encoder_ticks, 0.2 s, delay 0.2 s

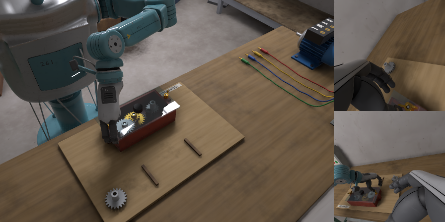R joints 100 62 -20 117 -69 91 -92, 436 -205 294, -12 82 -56, 98 0 -21, 96, tips 15 -12 123, 21 106 124, 4 106 125. L joints 124 17 -90 83 78 -70 47, 639 2 91, 0 0 -100, -91 41 0, 36, tips 13 -21 125, 24 -72 125, 6 -71 126. Torso joints 126. Camera 1074 -132 655, -55 39 -74, 56 83 3
3181,2758,1816,3375,1264,3082,1000,96,15,-12,123,21,106,124,4,106,125,3454,2242,1026,2998,2937,1255,2577,36,13,-21,125,24,-72,125,6,-71,126,126

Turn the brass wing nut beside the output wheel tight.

3181,2759,1816,3375,1264,3082,1000,96,15,-12,123,21,106,124,4,106,125,3451,2219,1027,2967,2936,1257,2571,31,15,-26,124,23,-72,125,6,-71,126,126
